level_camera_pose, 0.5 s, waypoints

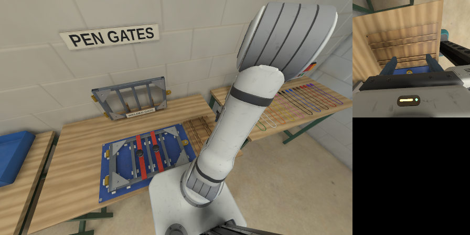R 270 589 414, -1 100 0, 26 1 -97, 79. Base. Camera 776, 0 78 63, 100 0 0
R567647354499600500526501403079 B500500500

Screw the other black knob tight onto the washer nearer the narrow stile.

R582648351500600500526500403079
